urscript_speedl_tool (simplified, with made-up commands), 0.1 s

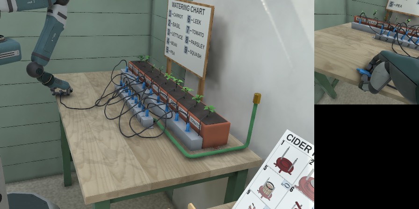R -466 609 1484, -17 87 46, 96 4 28, 10, tips 17 29 107, 18 65 108, 7 44 75. Base. Camera 1427, 2 39 92, 100 -6 0

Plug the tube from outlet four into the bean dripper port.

speedl(in_tool([0.000, 0.000, 0.000, 0.00, 0.00, 0.00]), a=5)
rq_move(228)
set_thumb([0.000, 0.000, 0.000])
set_index([0.000, 0.000, 0.000])
set_middle([0.000, 0.000, 0.000])
set_base([0.000, 0.000, 0.00])
